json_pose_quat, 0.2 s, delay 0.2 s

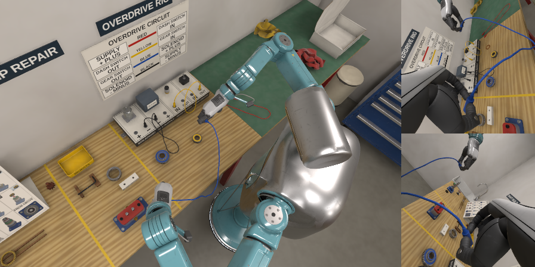R 413 24 329, 25 21 -94, 27 92 28, 2, tips 18 34 106, 19 58 108, 7 45 63. L 375 367 342, 25 9 -96, -42 91 -2, 2, tips 18 -34 107, 19 -58 108, 7 -45 63. Base. Camera 217 484 1141, 19 -44 -88, -85 -52 8
{"right": {"position": [0.413, 0.024, 0.329], "rotation": [0.107, 0.151, 0.974, 0.127], "gripper": 0.002, "thumb": [0.018, 0.034, 0.106], "index": [0.019, 0.058, 0.108], "middle": [0.007, 0.045, 0.063]}, "left": {"position": [0.375, 0.367, 0.342], "rotation": [0.136, -0.214, 0.967, 0.019], "gripper": 0.002, "thumb": [0.018, -0.034, 0.107], "index": [0.019, -0.058, 0.108], "middle": [0.007, -0.045, 0.063]}, "base": [0.000, 0.000, 0.000]}

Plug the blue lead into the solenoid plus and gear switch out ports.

{"right": {"position": [0.416, 0.020, 0.326], "rotation": [0.103, 0.166, 0.971, 0.137], "gripper": 0.000, "thumb": [0.018, 0.040, 0.104], "index": [0.020, 0.052, 0.105]}, "left": {"position": [0.380, 0.363, 0.339], "rotation": [0.128, -0.232, 0.964, 0.010], "gripper": 0.000, "thumb": [0.019, -0.041, 0.104], "index": [0.020, -0.052, 0.105], "middle": [0.007, -0.044, 0.063]}}
